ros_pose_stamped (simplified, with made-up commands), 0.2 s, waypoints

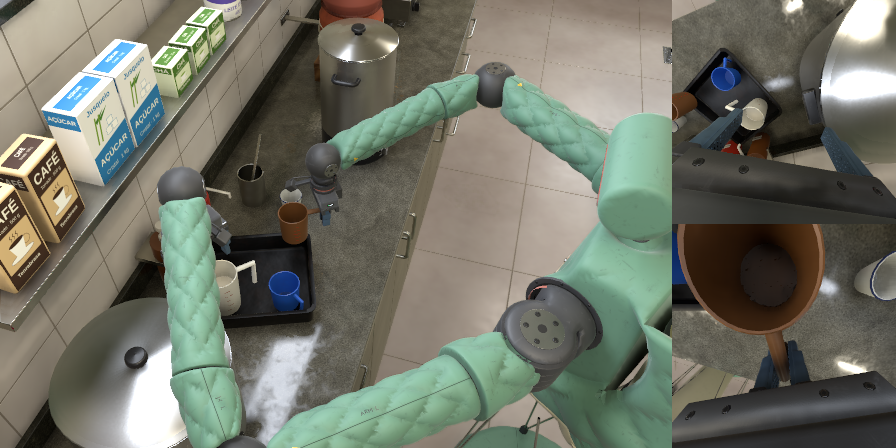R 754 145 1028, 0 0 -100, 91 -41 0, 13. L 665 558 1263, 0 0 -100, 0 100 0, 110. Camera -119 886 2257, 50 -45 -74, -67 -74 0
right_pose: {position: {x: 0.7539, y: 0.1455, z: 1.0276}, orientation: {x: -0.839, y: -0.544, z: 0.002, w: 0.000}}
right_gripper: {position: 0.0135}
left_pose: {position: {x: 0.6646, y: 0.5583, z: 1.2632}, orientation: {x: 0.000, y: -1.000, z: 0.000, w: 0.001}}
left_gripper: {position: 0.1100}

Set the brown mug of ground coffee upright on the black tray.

right_pose: {position: {x: 0.7594, y: 0.1980, z: 1.0267}, orientation: {x: -0.877, y: -0.480, z: -0.001, w: 0.001}}
right_gripper: {position: 0.0000}
left_pose: {position: {x: 0.6646, y: 0.5582, z: 1.2632}, orientation: {x: 0.000, y: -1.000, z: 0.000, w: 0.001}}
